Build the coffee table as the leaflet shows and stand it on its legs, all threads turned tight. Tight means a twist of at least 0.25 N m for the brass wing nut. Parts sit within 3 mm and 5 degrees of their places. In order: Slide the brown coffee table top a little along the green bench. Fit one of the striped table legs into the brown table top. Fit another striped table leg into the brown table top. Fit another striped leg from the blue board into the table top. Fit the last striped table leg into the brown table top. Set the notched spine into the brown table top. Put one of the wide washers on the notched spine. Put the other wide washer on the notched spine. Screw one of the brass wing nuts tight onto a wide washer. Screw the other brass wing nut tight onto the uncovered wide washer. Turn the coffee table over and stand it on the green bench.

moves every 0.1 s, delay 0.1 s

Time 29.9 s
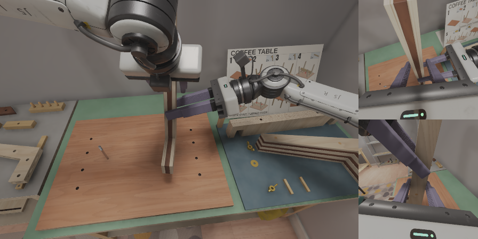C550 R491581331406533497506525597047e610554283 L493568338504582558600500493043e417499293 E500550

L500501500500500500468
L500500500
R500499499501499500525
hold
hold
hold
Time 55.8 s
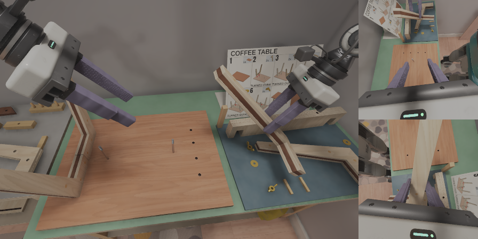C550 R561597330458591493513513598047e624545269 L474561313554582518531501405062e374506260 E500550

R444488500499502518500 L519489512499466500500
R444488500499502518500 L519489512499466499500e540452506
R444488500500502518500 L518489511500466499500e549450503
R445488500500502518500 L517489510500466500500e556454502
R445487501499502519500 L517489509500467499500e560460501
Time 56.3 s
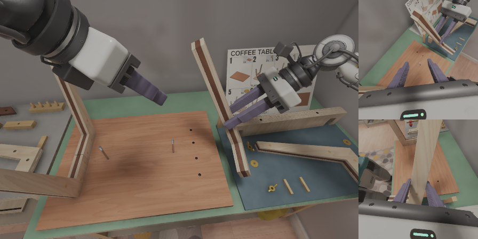C550 R530591330430571494512519597047e620552273 L485555320533582546581500441062e393482263 E500550

R444487501499501519500 L516490508501470499500
R446487501500501518500 L513491507501474499500e548482504
R451488500500502516500 L509494504500480499500e531495509
R457489500500502514500 L505496503499487500500e519499508
R468492500500501511500 L502498501500494500500
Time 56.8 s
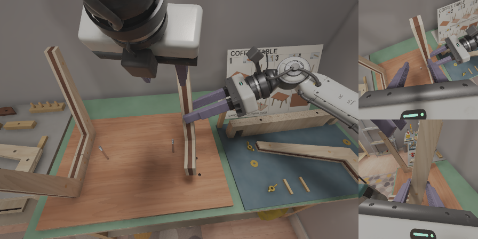C550 R501584330410544496507524597047e611563278 L492550324506582557599500489062e420468266 E500550

R480495500500501507500
R491497500
R497498500500500501500
hold
hold
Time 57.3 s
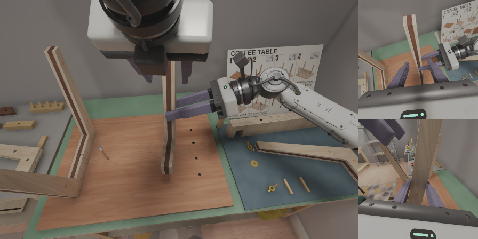C550 R491582330406534497506525597047e606568279 L493549324503582557600500494062e423468266 E500550

L500507505
L501516512
L501526519500501500500
L501531522500501500490
L500529520
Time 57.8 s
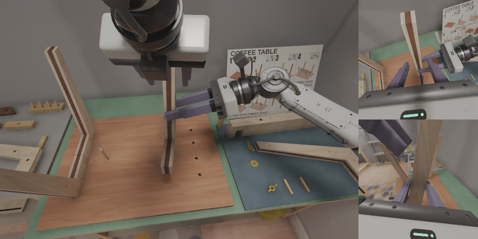C550 R491582330406534497506525597047e606568279 L493556329503582557600500494062e425470271 E500550

L500524516
L501519513
L501514510501500499460
R500499500499500501500 L500507505501501500460
L500502501500501500469
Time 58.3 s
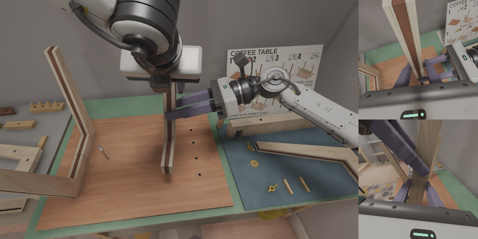C550 R491582330406534497506525597047e606568279 L493568338504582558600500494032e428476279 E500550

hold
R500498499500499501525
L500500500
hold
hold
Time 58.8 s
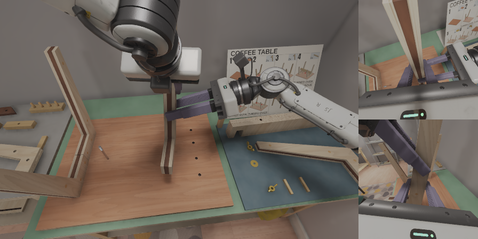C550 R491582331406533497506525597055e606568279 L493569338504582557600500493030e429476279 E500550

hold
hold
R502501500
R509498500
R519494500
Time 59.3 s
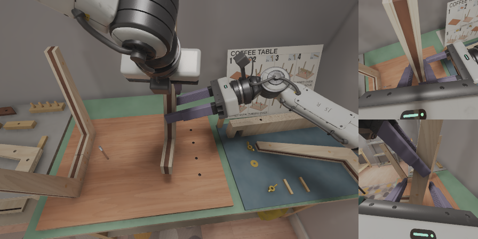C550 R491581330406533497505525597072e606568279 L493569338504582558600500493030e428476279 E500550

R532489501
R542485501e522485486
R547481502
R548480504500500499514 L501499501
R550488504500499495500 L504499508500498500500
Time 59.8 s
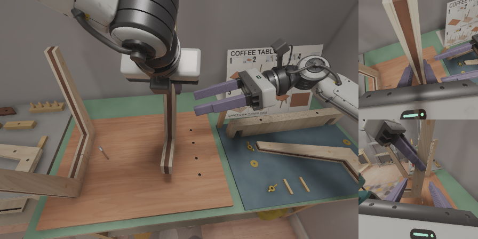C550 R512574332406533497506525597072e616562272 L493569338504582558600500493030e428476279 E500550

R552500503501499490500 L508499518500497500500e513504506
R551515501501499485500 L513500530500496500500e520509511
R550527499501498480500 L517499541500495500500
R550532499501498478500 L519499547500494500500
R551532499502498478500 L521499549500493500500
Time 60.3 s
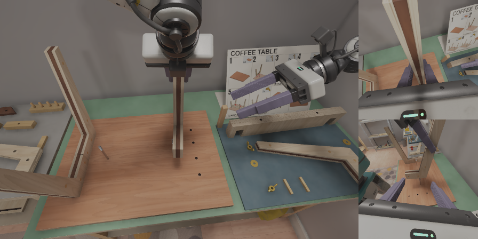C550 R540580332417556496510521597086e624553267 L499569353500582557600500500030e437481284 E500550

R551532498502498478500 L521499549500494500500
R551531498501498478500 L520500546501494500500
R551531498501498478500 L515510534501496499500
R552530499501497477500 L510521519501498499500e514528512
R552529498501497477500 L504528507501499500500e505523510
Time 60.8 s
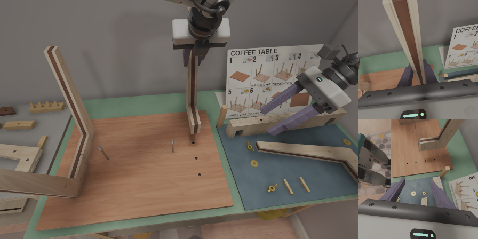C550 R568597332447584496513513598086e627548264 L509573376494582556599500511030e453497294 E500550

R552529499501498478500 L501532500e500520509
R553529498501498478500 L500533497e497520509
R553528498501498478500 L500532496
R553527499501498478500 L501527497
R553527499500498478500 L501520497e500513504
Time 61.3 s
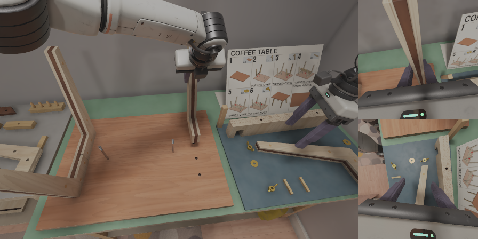C550 R597612331485599496513506599086e628546262 L510590376493582557599500511030e455508299 E500550

R553527499500498477500 L500510498e498509503
R551526499500497478500
R547522499500497480500
R541518499501498483500
R529514499501499487500
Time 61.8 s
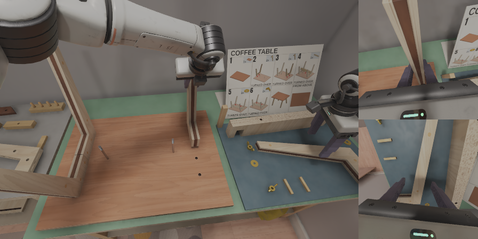C550 R624625331524597496510502599086e628548262 L510594376493582557599500511030e454512300 E500550

R518509499500499492500
R508504500500499496500
hold
hold
R500499500
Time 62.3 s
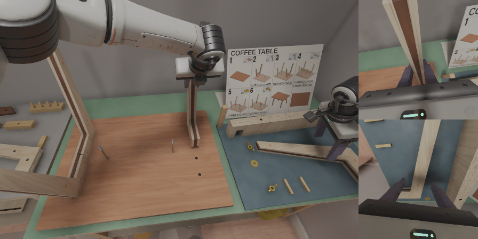C550 R631629331534594497509500600086e627550262 L510594376493582557599500511030e454512300 E500550

hold
hold
hold
L500498499
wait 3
L499501498
L499503496500499499500
L499504496
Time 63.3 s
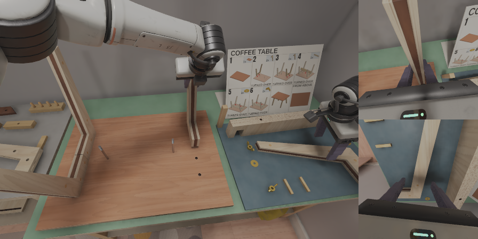C550 R631629331534594497509500600086e627550262 L510594375493582557599500511030e454512300 E500550

L500505498500500500500
L500506499
L500507500
L500506500
L500505500e498506502
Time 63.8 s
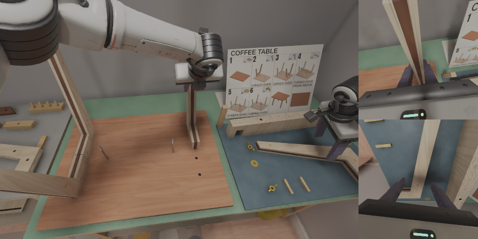C550 R631629331534594497509500600086e627550262 L509598374493582557599500512030e454513300 E500550

Le497505502
hold
R500500500
hold
R501501500500501500492 L500502499500500500532
R503508501
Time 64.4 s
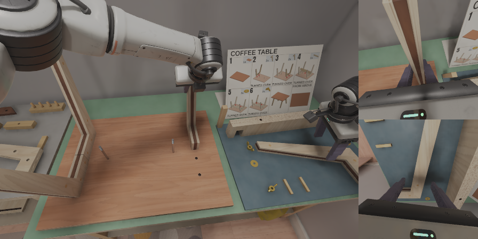C550 R631629331534594497509500600086e627550262 L509599375493582557599500512030e454515301 E500550

R504517501500501500500
R505523501500502500500
R506525501
R504522501
R502516500500500500460 L500498499
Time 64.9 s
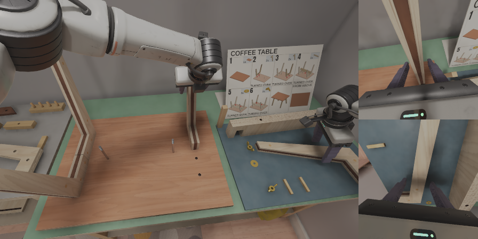C550 R633638331534594496512500599078e625553264 L509599374493582557599500512062e454515301 E500550

R500508500500500500460 L500493496
R500503500500500500460 L501486491
R500501500501500500490 L502479485
R500501500501500500490 L501473482
R500501500500500500490 L496472481
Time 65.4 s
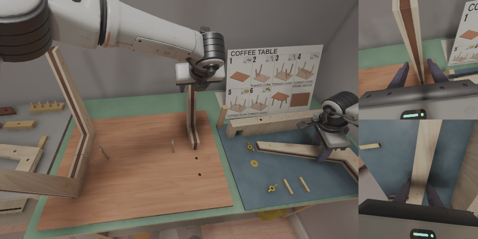C550 R634642331534594496512500599047e625555265 L510594370494582558599499512062e452510300 E500550

L488473482
L476479487
L469485493
L472492497
L481496498
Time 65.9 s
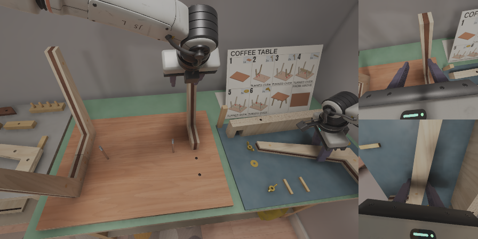C550 R634642331534594496512500599047e625555265 L501581362494581558599499512062e441499297 E500550

L491498499
hold
hold
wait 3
L501501501
hold
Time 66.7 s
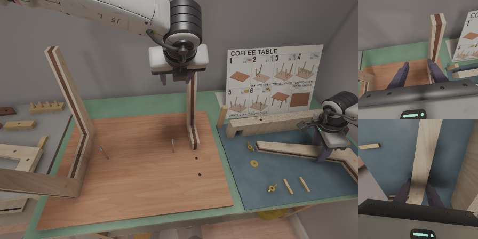C550 R634642331534594496512500599047e625555265 L496580362493582557599500512062e436497296 E500550

hold
hold
R500491500 L491498498
R500480500 L484495493500501500500
R500463501 L485491479500505500500e477485489
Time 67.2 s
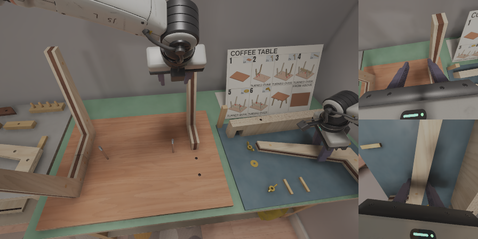C550 R634640331534594496512500599047e624554264 L493579361493582557599500512062e434497295 E500550

R498452501 L493489463500510500500e476481485
R495447500501501502500 L501489452500513500500e478482484
R489448499501501504500 L508490448499514500500e483484485
R478453497500502508500 L511490447499514501500
R465460496500503512500 L511490448499514501500
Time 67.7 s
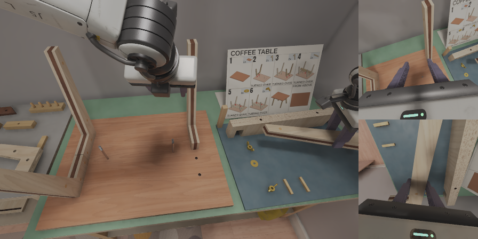C550 R630615331530595497513499599047e629546261 L493574339506582558600500491062e423488288 E500550

R454472496501504516500 L510491451499513500500
R446482495502504519500e502494497 L509493455499512500500e494489489
R442490495502504521500e503496495 L507495466499509500500e497490491
R440493495502505522500 L505496478500506500500
R439494495501505522500 L502499490
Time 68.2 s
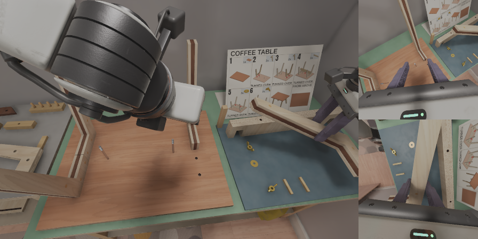C550 R603604328496600499520502598047e630542259 L498570316517582555595500470062e419482282 E500550

R440493496502505522500
R440492496502505522500 L500500500
R440492495502505522500
R440491495502504522500
R440490495502504522500
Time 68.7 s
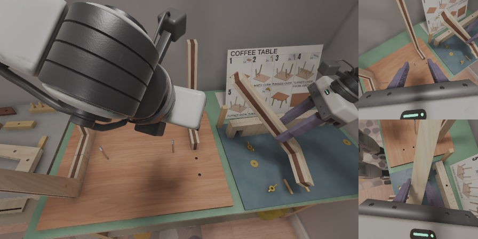C550 R571600325457590504527508596047e631544255 L498569315518582555595500469062e418482281 E500550

R441490496502505522500
R441490496502505522500
R441489496502505523500e499508498
R441489496502505523500e498510500
R443489496502505522500e496514502
